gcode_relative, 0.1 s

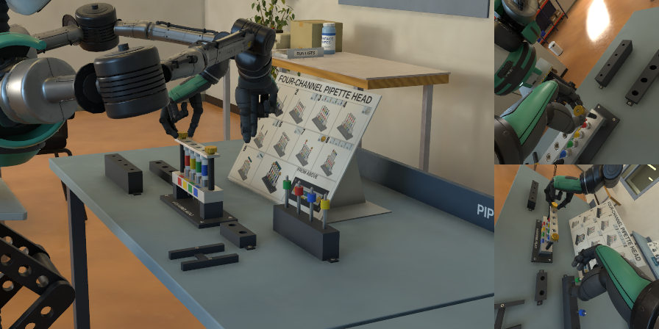R 485 -219 219, 0 1 -100, 51 86 1, 37, tips 15 20 125, 24 73 126, 6 72 125, -10 40 66, -21 39 59. L 469 82 165, 0 -1 -100, 91 -41 0, 17, tips 15 -30 124, 23 -62 125, 6 -63 125, -11 -43 56, -22 -42 51. Base. Camera -206 -1621 548, 43 87 -24, 90 -44 0

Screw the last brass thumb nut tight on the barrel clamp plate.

T2 G91 G1 X0.0 Y0.0 Z0.0 A0.0 B0.0 C0.0 S2.0
T2 M100 (thumb) -0.5 1.0 0.5
T2 M100 (index) 0.0 -1.0 0.0
